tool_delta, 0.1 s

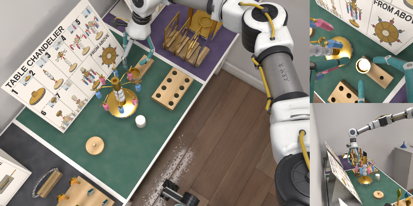R -95 958 512, -22 94 -25, 47 33 82, 62, tips 0 -38 200, 32 19 200, -33 19 200. Base. Camera 1078, -1 94 34, 100 1 0

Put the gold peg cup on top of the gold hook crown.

R483511530501502524500t500500500i500500500m499500500 B500500500
